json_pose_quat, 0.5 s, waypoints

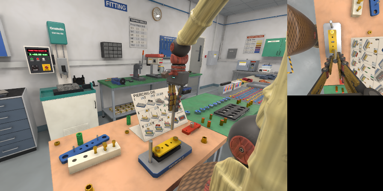R 397 -84 255, 0 1 -100, 99 14 1, 14. Base. Camera -43 337 496, 83 -47 -29, -49 -87 1
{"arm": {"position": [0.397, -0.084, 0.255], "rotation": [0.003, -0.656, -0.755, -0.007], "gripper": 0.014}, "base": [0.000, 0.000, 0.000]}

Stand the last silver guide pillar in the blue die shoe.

{"arm": {"position": [0.390, -0.144, 0.173], "rotation": [0.003, -0.653, -0.757, -0.002], "gripper": 0.000}}
